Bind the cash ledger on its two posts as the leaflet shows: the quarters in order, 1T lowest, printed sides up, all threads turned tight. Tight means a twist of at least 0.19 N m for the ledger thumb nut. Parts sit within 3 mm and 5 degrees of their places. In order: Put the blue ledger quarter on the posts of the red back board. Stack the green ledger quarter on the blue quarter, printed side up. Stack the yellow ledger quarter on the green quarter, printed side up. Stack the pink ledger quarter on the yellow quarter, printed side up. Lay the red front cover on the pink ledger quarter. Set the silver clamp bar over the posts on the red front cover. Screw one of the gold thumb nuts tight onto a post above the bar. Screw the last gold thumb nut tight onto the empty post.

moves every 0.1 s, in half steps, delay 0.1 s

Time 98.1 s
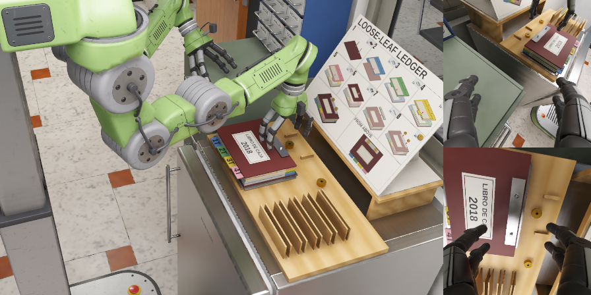C541 R555730534500600500582500557095t518443647i518554646m482554647r482445647e498669482 L507726600555569453445488417126t518574647i518426647m482426647r482574647e435702564

R530500466500464500500t500507500i500488500m500488500r500512500
R532498468500464500500t500508500i500488500m500488500r500512500
R532498468500464500500t500509500i500488500m500488500r500512500
R532500468500464498500t500509500i500488500m500488500r500512500
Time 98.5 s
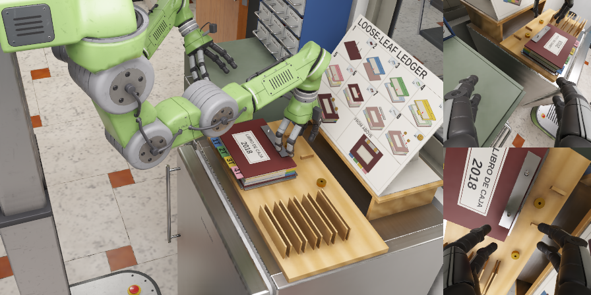C541 R562730528500600500566500576075t518450647i518541646m482542647r482457647e500670481 L507726600555569453445488417126t518574647i518426647m482426647r482574647e435702564

R530500468500464498500t500509500i500488500m500488500r500512500
R530498468500464500500t500509500i500495500m500495500r500510500
R528500468500464500500t500512500i500495500m500495500r500505500
R528500470500464500500t500512500i500497500m500497500r500504500
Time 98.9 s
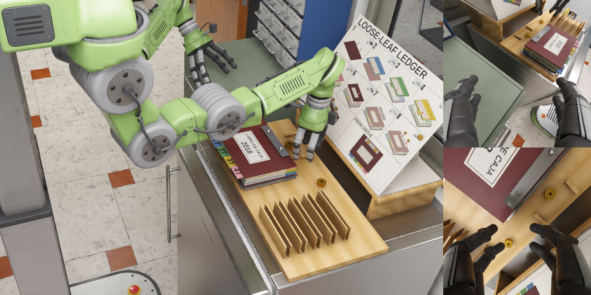C541 R569730521500600500542500591051t518461647i518528647m482529647r482471647e504670478 L507726600555569453445488417126t518574647i518426647m482426647r482574647e435702564

R530500468500464498500t500502499i500496499m500496499r500504499
R530498468500464498500t500509497i500483495m500483495r500517495
R526500468500466500500t500504500i500499500m500499500r500501500
R526500472500466500500t500509499i500490498m500490498r500510498
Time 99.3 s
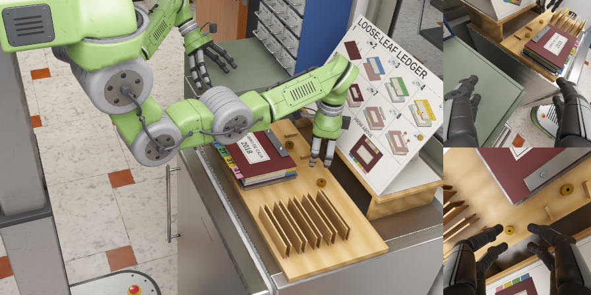C541 R576730514500600500512500599030t518473645i518519644m482519644r482482645e509671476 L507726600555569453445488417126t518574647i518426647m482426647r482574647e435702564

R524502476500466500500t500500502i500508503m500508503r500492503
R518510484500468498500r500494501
R512518492500472498500
R508524500500474500500m500503500
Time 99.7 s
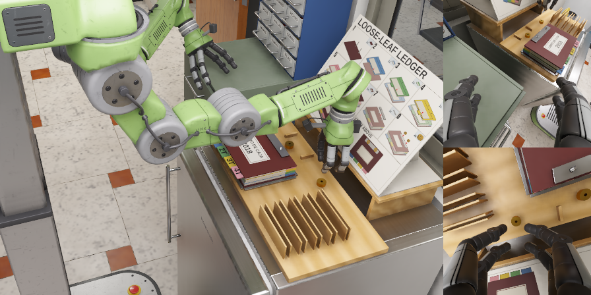C541 R581732510500600500490500599030t518476646i518522646m482522646r482478646e512671475 L507726600555569453445488417126t518574647i518426647m482426647r482574647e435702564

R504526504500476500500i500501500
R502522502500480498500
R502514502502486498500
hold
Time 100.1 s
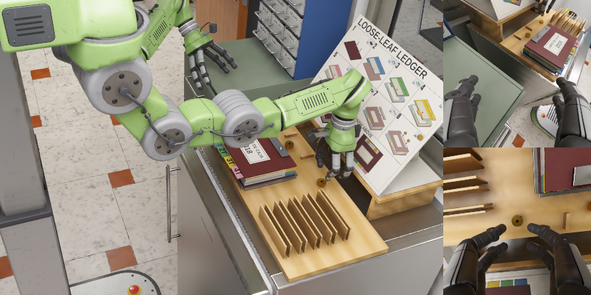C541 R583737511500600499472501596034t518475647i518525647m482525646r482475646e514672476 L507726600555569453445488417126t518574647i518426647m482426647r482574647e435702564

hold
hold
hold
hold
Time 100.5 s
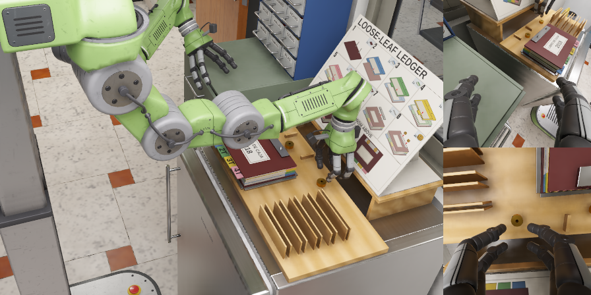C541 R583738511500600500469500595034t518475647i518525647m482525646r482475646e514673476 L507726600555569453445488417126t518574647i518426647m482426647r482574647e435702564

R496512498
R496524498
R496530498
R498530498
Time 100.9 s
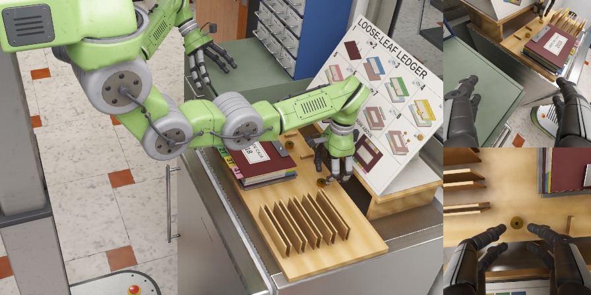C541 R583743511500600500470500595034t518475647i518525647m482525646r482475646e514674476 L507726600555569453445488417126t518574647i518426647m482426647r482574647e435702564

R498526496498500500500
R498518498
R498510498
hold
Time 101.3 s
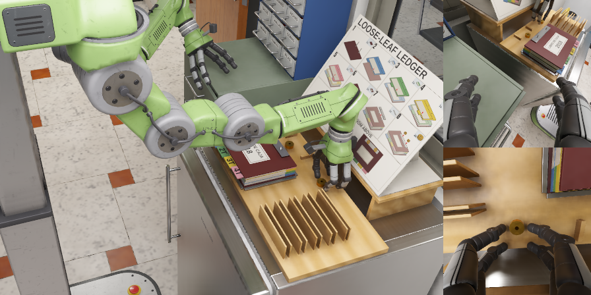C541 R582747511500600499470501595034t518475647i518525647m482525646r482475646e514675476 L507726600555569453445488417126t518574647i518426647m482426647r482574647e435702564

hold
Rt500503500i500497500m500498500r500502500
R498498498t500509500i500491500m500492500r500508500
Rt500504500i500497500m500497500r500503500
Rt500506498i500491497m500491498r500508498
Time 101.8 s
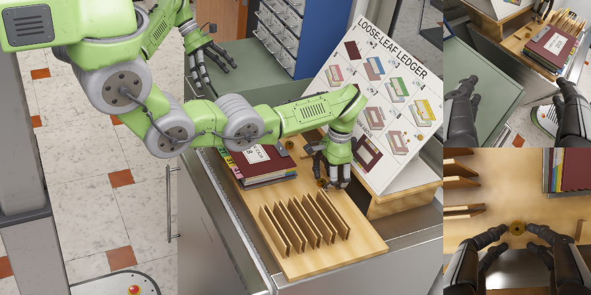C541 R583747511500600499470501595025t518480647i518521647m482521647r482479646e514675476 L507726600555569453445488417126t518574647i518426647m482426647r482574647e435702564

Rt500511495i500483493m500484494r500516494
Rt500518493i500475489m500476490r500524490
Rr500519492
Rt500517493i500476490m500489495
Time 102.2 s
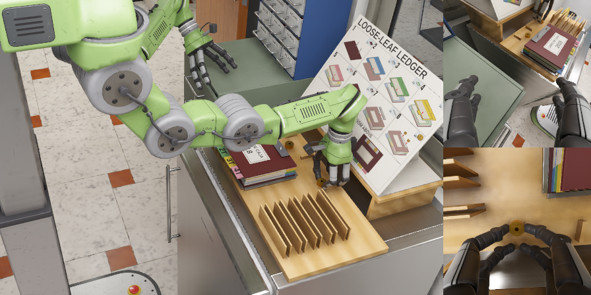C541 R583747511500600499470501595020t518482646i518518645m482506641r482494641e514675476 L507726600555569453445488417126t518574647i518426647m482426647r482574647e435702564

Rr500510496
hold
hold
R498482498502498500500
R498462498502494500500e498496498
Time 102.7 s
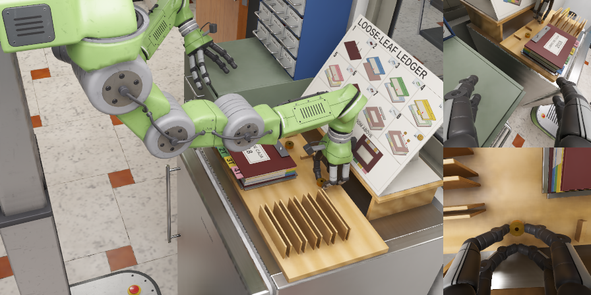C541 R583747511500600499469501595019t518482646i518518646m482506641r482495641e514675476 L507726600555569453445488417126t518574647i518426647m482426647r482574647e435702564

R496442500500484500500e500492500
R494432504500468500500
R484440514500448500500
R472456522500434500500
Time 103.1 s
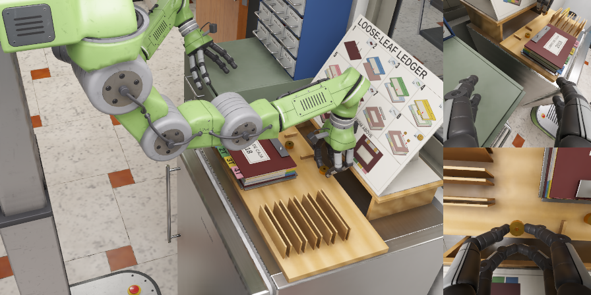C541 R582735512501600500453500588019t518482646i518518646m482506641r482495641e513674476 L507726600555569453445488417126t518574647i518426647m482426647r482574647e435702564

R462476528500428502500
R456492532500424502500
R452500532500424500500
R452500530500424500500
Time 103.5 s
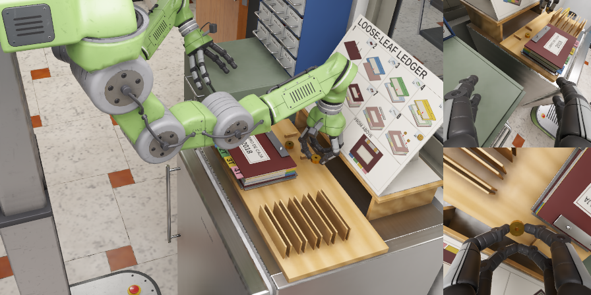C541 R572731520501600500410501543019t518482646i518518646m482506641r482495641e507676478 L507726600555569453445488417126t518574647i518426647m482426647r482574647e435702564

R450500528500424502500
R450498526500426502500
R450500524500426500500
R450500524500426500500
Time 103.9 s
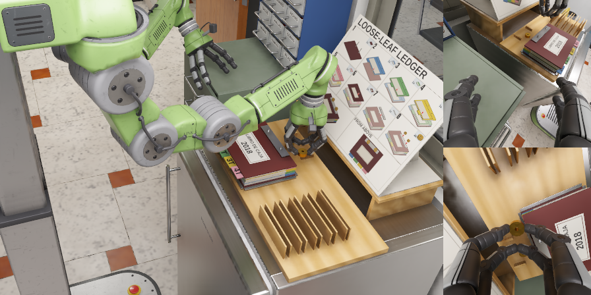C541 R563731525500600500400500494019t518482646i518518646m482506641r482495641e502679480 L507726600555569453445488417126t518574647i518426647m482426647r482574647e435702564

R452500522500424500500
R452500520500424502500
R452500518500426502500
R456500516500426500500
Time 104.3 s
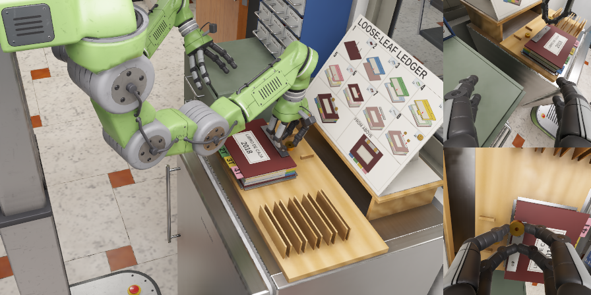C541 R552731531500600500420500440019t518482646i518518646m482506641r482495641e496683481 L507726600555569453445488417126t518574647i518426647m482426647r482574647e435702564

R460500514500432500500
R464500512500440502500e486518504 Le502498502
R474500506500456502500
R484498504500472500500
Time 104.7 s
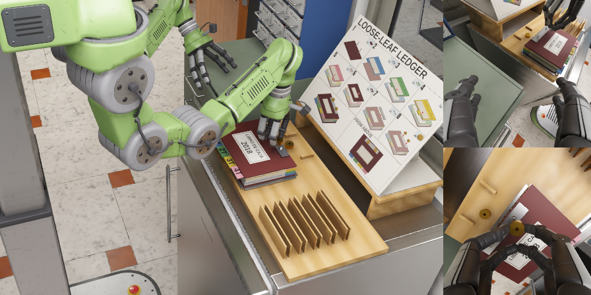C541 R544731534500600500460500408019t518482646i518518646m482506641r482495641e491688481 L507726600555569453445488417126t518574647i518426647m482426647r482574647e435702564

R492498500500486500500
hold
hold
R502498496502496500500
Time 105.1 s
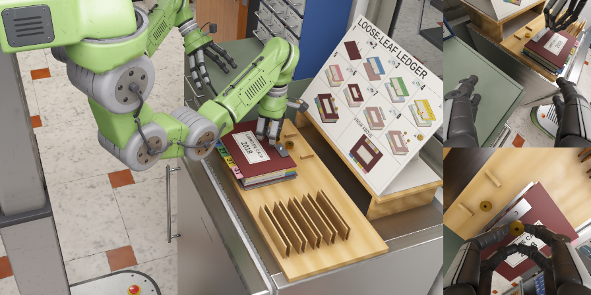C541 R543731535500600500466500406019t518482646i518518646m482506641r482495641e490688481 L507726600555569453445488417126t518574647i518426647m482426647r482574647e435702564

R504498494502492500500
R506500494500490500500
R508500492500488500500
R508500492500486500500
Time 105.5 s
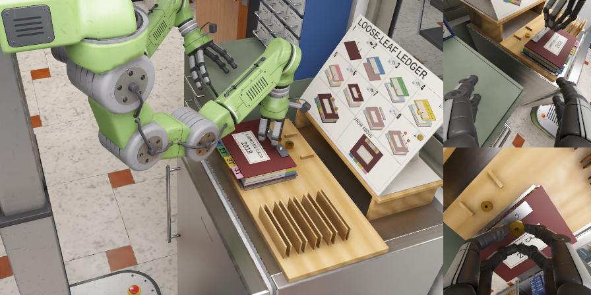C541 R544732534500600500473500404019t518482646i518518646m482506641r482495641e491688481 L507726600555569453445488417126t518574647i518426647m482426647r482574647e435702564

R508500492500486500500
R506500492502486500500
R506500492502486500500
R506500492500488500500
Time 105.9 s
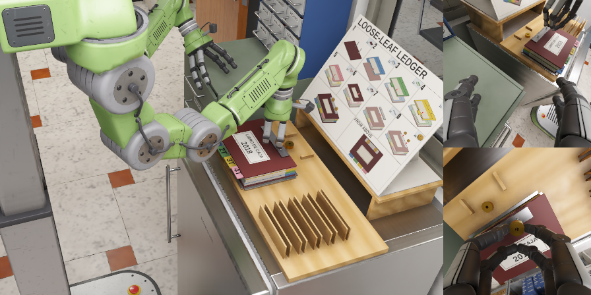C541 R546732533500600501483501401019t518482646i518518646m482506641r482495641e492688481 L507726600555569453445488417126t518574647i518426647m482426647r482574647e435702564

R506500494500490498500
R504506496500494498500
R500510496
R500510496
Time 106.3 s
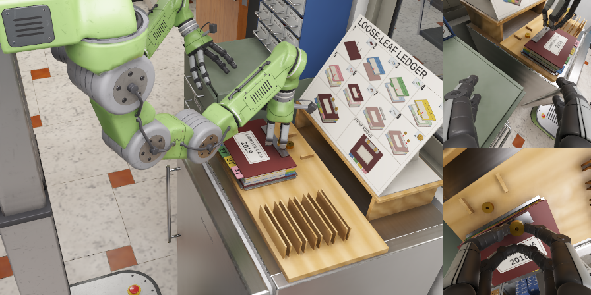C541 R547733532500600500489500401019t518482646i518518646m482506641r482495641e492689480 L507726600555569453445488417126t518574647i518426647m482426647r482574647e435702564

R500510496
hold
hold
R498498496500498500500
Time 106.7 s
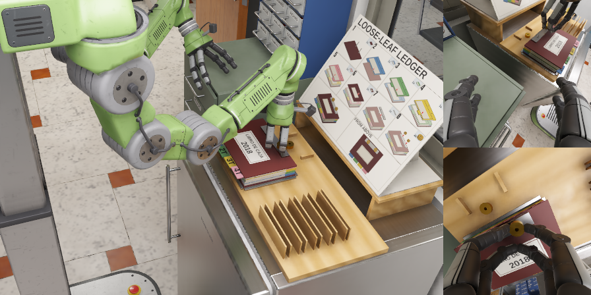C541 R547735532500600500489500401019t518482646i518518646m482506641r482495641e492690480 L507726600555569453445488417126t518574647i518426647m482426647r482574647e435702564

hold
R500498498500508500500t500520492i500474489m500487494r500512494
R500498504500546500500t500521491i500472488m500485493r500514493
R502498510500588500500i500471486m500485492r500515492
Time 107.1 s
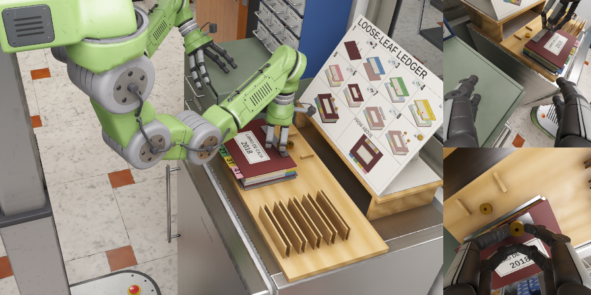C541 R547735533500600500475500403019t518483646i518518646m482506641r482495641e492689481 L507726600555569453445488417126t518574647i518426647m482426647r482574647e435702564

R506498512500606500500t500521490m500485492
R508498512500610500500
R512498508500610500500
R514498506500610500500
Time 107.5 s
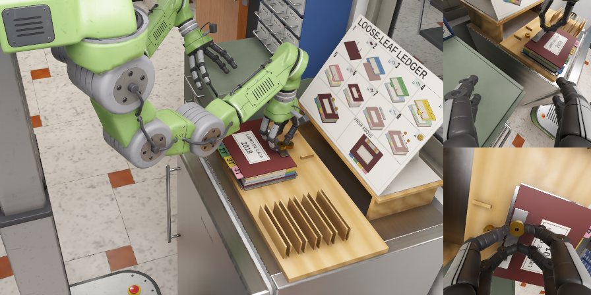C541 R549735535500600500418500443019t518483646i518518646m482505641r482495641e494686482 L507726600555569453445488417126t518574647i518426647m482426647r482574647e435702564

R514498504502610500500
R514498500502610500500
R514498496500610500500
R514498494500610500500e512488504
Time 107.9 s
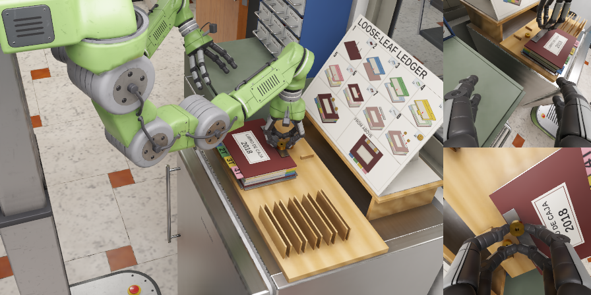C541 R553735536500600500403500523019t518483646i518518646m482505641r482495641e496681483 L507726600555569453445488417126t518574647i518426647m482426647r482574647e435702564

R512498492500608500500e510490500
R510498488500610500500e508488498
R508498486500610500500e506490494
R506498484500610500500
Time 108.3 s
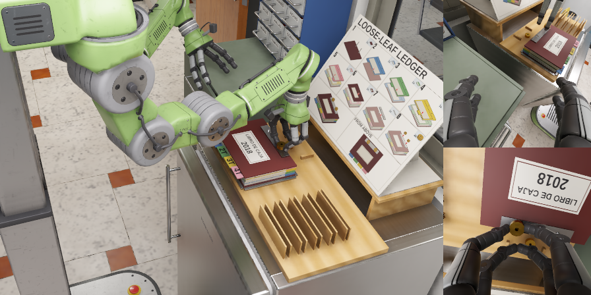C541 R556735534500600500452500588019t518483646i518518646m482505641r482495641e498679483 L507726600555569453445488417126t518574647i518426647m482426647r482574647e435701564

R502498484500610500500
R500498484500610500500
R496498484500610500500
R494498484500610500500
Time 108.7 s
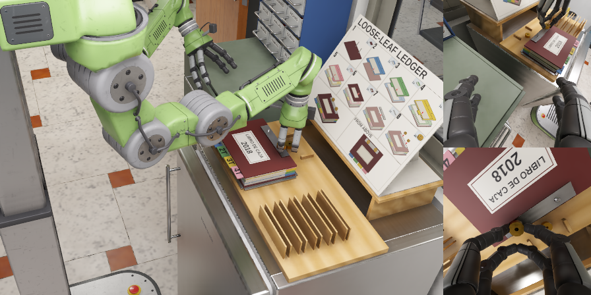C541 R556735530500600500532500595019t518482646i518517646m482505641r482495641e497677481 L507726600555569453445488417126t518574647i518426647m482426647r482574647e435701564

R490498486500610500500
R488498488500612500500
R486498490500612500500
R484498494500610500500
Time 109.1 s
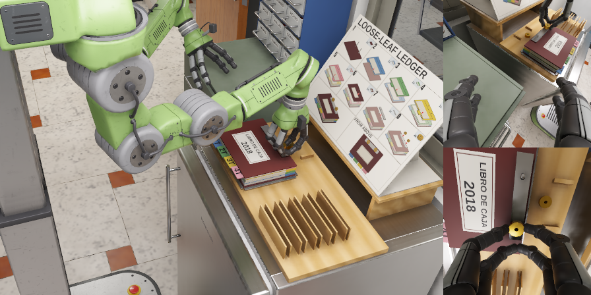C541 R554735528499600500592500539019t518482646i518517646m482505641r482495641e495674478 L507726600555569453445488417126t518574647i518426647m482426647r482574647e435701564

R484498498500610500500e488496496
R484498500500610500500e490494498 Le500502500
R484498504500610500500
R486498506500610500500t501517493i500478491m500488494r500511494
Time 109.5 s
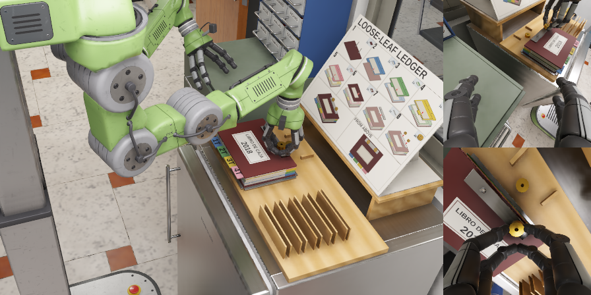C541 R550735528500600500586501449019t518482646i518517646m482505641r482495641e491671477 L507726600555569453445488417126t518574647i518426647m482426647r482574647e435701564

R488498508500610500500t500506498i500492497m500496498r500504498
R490498510500596500500t500499500i500501500m500501500r500499500
R498494500500518500500t500499500i500501500r500499500
R506494490500432500500t500498500i500501500m500502500r500499500
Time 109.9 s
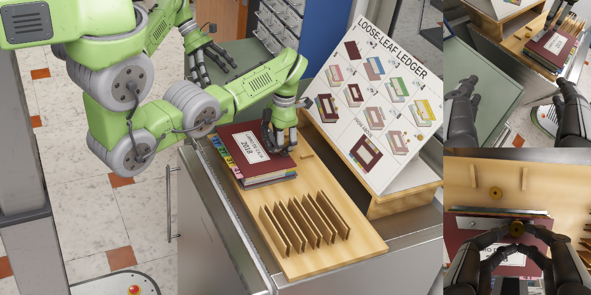C541 R548735530500600500543500410022t518481646i518519646m482507642r482493642e491668477 L507726600555569453445488417126t518574647i518426647m482426647r482574647e435701564

R510496488500394500500t500498500i500501500m500502500r500498500
R512498488500388500500t500497500i500502500m500503500r500498500e508520500
R512498490500390500500m500502500r500498500e510522500 Le502504502
R514498492500390500500t500499500m500507502r500493502
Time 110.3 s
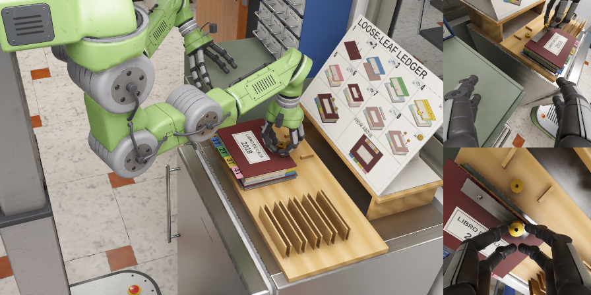C541 R551735528500600500597500475028t518477646i518521646m482510642r482491642e492672477 L507726600555569453446488417126t518574647i518426647m482426647r482574647e435702564

R516496498502388500500i500501500m500510503r500490503
R516500502502388500500i500501500m500510504r500489504
R514500504500388498500i500501500m500508503r500492503
R512500506500388498500i500501500r500495502
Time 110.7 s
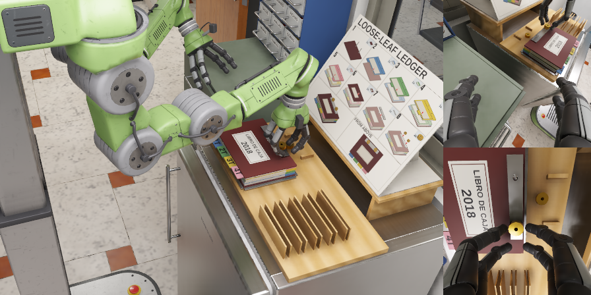C541 R554734528500600500588500547029t518477646i518522646m482519645r482481645e494674478 L507726600555569453445488417126t518574647i518426647m482426647r482574647e435702564

R510498510502388500500m500503501r500497501
R506498512502390500500
R502498514500390500500
R500498514500388500500
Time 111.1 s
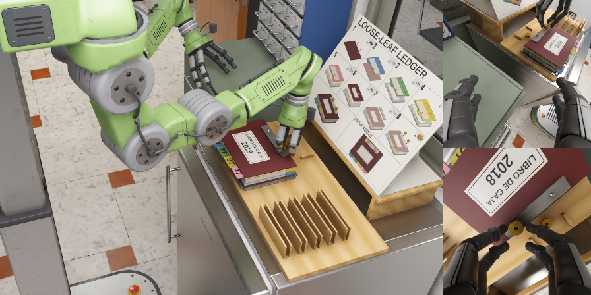C541 R556735531499600500513500599029t518477646i518523646m482522647r482478647e497676481 L507726600555569453445488417126t518574647i518426647m482426647r482574647e435702564

R498498514502388498500e506516512 Le502498502
R492498512502390498500
R488498512500390500500
R488498510500388500500
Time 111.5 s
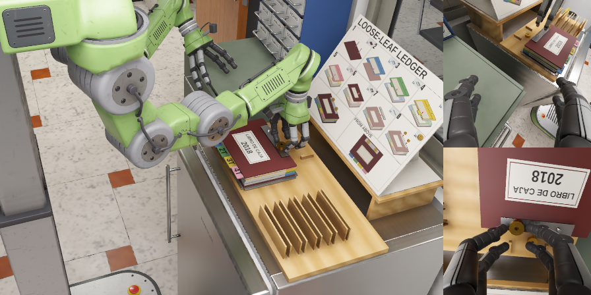C541 R555734535500600500434500575029t518477646i518523646m482522647r482478647e498679483 L507726600555569453445488417126t518574647i518426647m482426647r482574647e435701564

R486498506502388500500
R482500504502390500500
R482500500500390498500
R482498496500388498500
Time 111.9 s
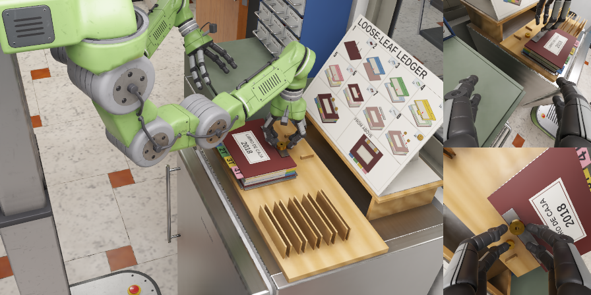C541 R552734536500600500401500512029t518477646i518523646m482522647r482478647e497681484 L507726600555569453445488417126t518574647i518426647m482426647r482574647e435701564

R482498494500388500500
R484500490500390500500t501502500i500498500m500497500r500503500
R486502486500390500500t501504500i500495500m500495500r500505500
R488502484502388500500t500504500m500495500r500505500
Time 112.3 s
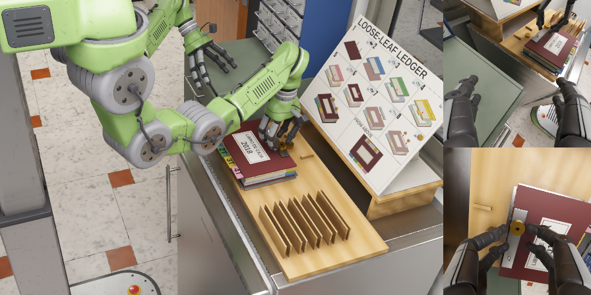C541 R549735535500600500433500426026t519479646i518521646m482520647r482480647e493686482 L507726600555569453445488417126t518574647i518426647m482426647r482574647e435701564

R492500482502388500500t500504500i500495500m500495500r500505500
R494500482500396500500t500504500i500501500m500495500r500505500
R496500488500436500500t500503499i500495498m500495498r500505498
R498500494500478500500t500511495i500483493m500485493r500515493
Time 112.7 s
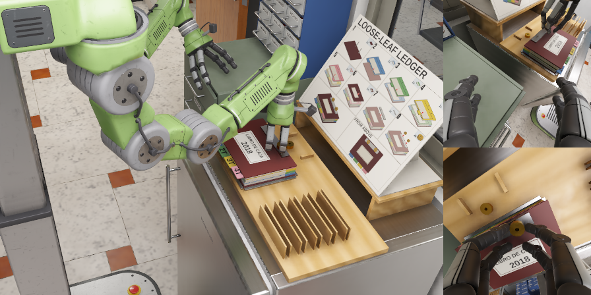C541 R547735532500600501494501400023t519481647i518521647m482515647r482485647e492689480 L507726600555569453445488417126t518574647i518426647m482426647r482574647e435701564

Rt500518491i500471487m500476487r500524487
Rt500515494i500477491m500483492r500516492
R498496500500508500500t500508498i500486496m500498500r500502500
R500496506500548500500t500508497i500487496
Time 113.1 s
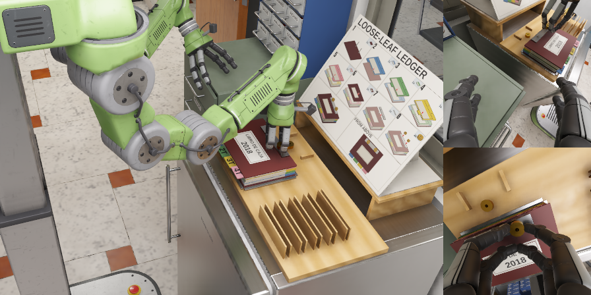C541 R547735532500600500498500400019t519482646i518518646m482506642r482494642e492689480 L507726600555569453445488417126t518574647i518426647m482426647r482574647e435701564

R502498512500590500500
R506498514500608500500t500510496i500484494m500495498r500504498
R510498512500612500500t500512495i500481492m500492496r500508496
R512498510500612500500t500514495i500478491m500490495r500510495
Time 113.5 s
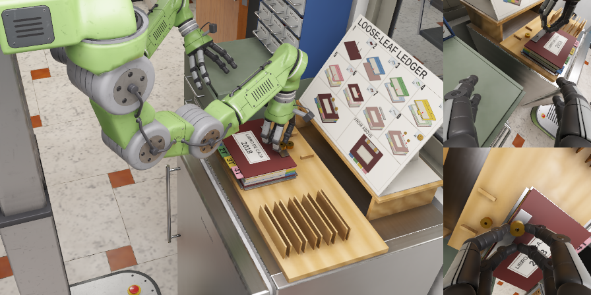C541 R549735535500600500429500430020t519483646i518519646m482506643r482494643e494685482 L507726600555569453445488417126t518574647i518426647m482426647r482574647e435701564

R514498506500612500500t500516493i500475489m500487493r500513493
R514496504500612500500t500518492i500472487m500485492r500515492
R516496500500612500500t500519491i500470485m500483490r500518490
R516498496500612500500
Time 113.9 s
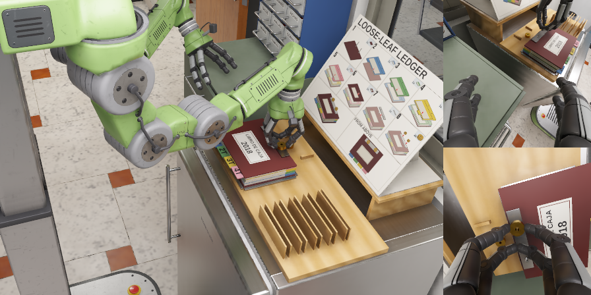C541 R552735536499600500400499497019t519483646i518518646m482505642r482494642e496681483 L507726600555569453445488417126t518574647i518426647m482426647r482574647e435701564

R514496494500612498500
R512496490500612498500
R512498488500612500500
R508498486500612500500
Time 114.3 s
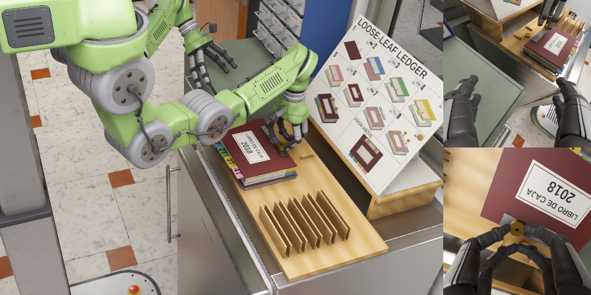C541 R555735534500600500440500580019t519483646i518518646m482505642r482495642e498676483 L507726600555569453445488417126t518574647i518426647m482426647r482574647e435701564

R506496484500612500500
R502496482500612500500
R500496482500612500500
R496496482500612500500
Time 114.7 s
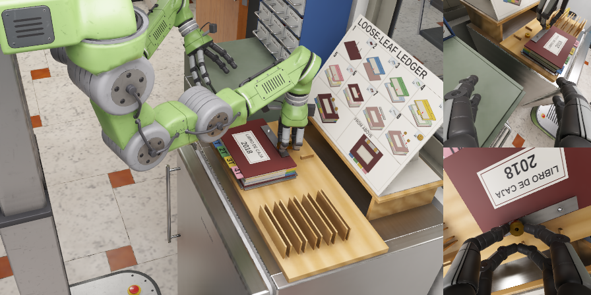C541 R556735531500600500510500599019t519482646i518517646m482505642r482495642e497674481 L507726600555569453445488417126t518574647i518426647m482426647r482574647e435701564

R492496484500612500500
R490496486500612500500
R486496488500612500500
R484496490500612500500t500521491i500472487r500517491
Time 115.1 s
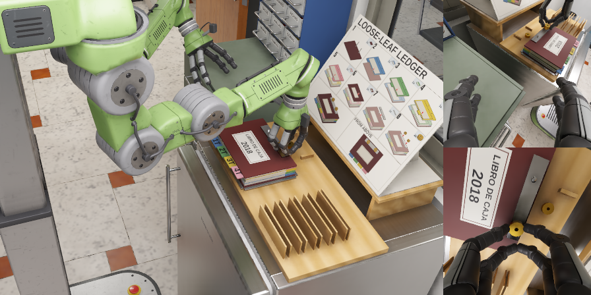C541 R554735528500600500581500558019t519482646i518517646m482505642r482495642e495671479 L507726600555569453445488417126t518574647i518426647m482426647r482574647e435701564

R484498494500612500500
R482496498500612500500
R482496500500612500500
R484498504500612500500
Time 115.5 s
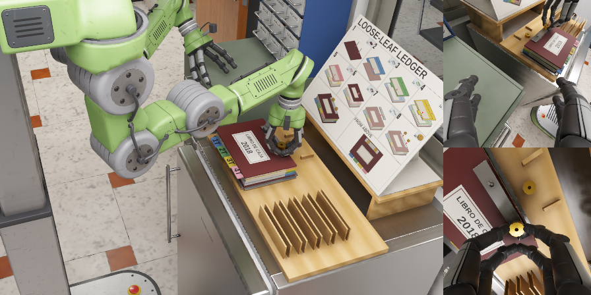C541 R551735528500600500597500477019t518482646i518517646m482505642r482495642e493668477 L507726600555569453445488417126t518574647i518426647m482426647r482574647e435701564

R486498508500612500500t500516493i500478490m500487493r500513493
R488496510500612500500t500506498i500492497m500495498r500505498
R490496510502596500500t500499500i500501500m500501500r500499500
R498496500502518500500t500499500i500501500m500501500r500499500
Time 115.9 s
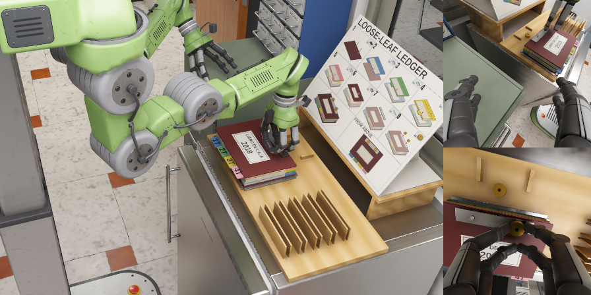C541 R548735530500600500548500413020t518482646i518518646m482506642r482494642e491664478 L507726600555569453445488417126t518574647i518426647m482426647r482574647e435701564

R504494488500434500500t500498500i500501500m500502500r500498500
R508496484500396500500t500498500i500501500m500502500r500498500
R512498486500388500500t500496500i500503500m500503500r500497500
R514500490500388500500
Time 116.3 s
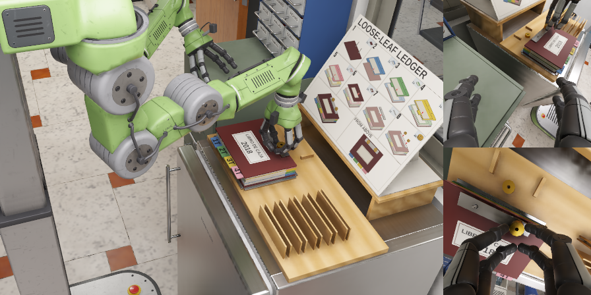C541 R549734528500600500583500444025t518479646i518521647m482508643r482492643e491664477 L507726600555569453445488417126t518574647i518426647m482426647r482574647e435701564

R514500494502388500500t500498500i500502500m500508502r500492502
R514500496502388500500t500501500m500510503r500490503
R516498500500388500500t500501500m500510503r500490503
R516498504500390500500m500507502r500493502
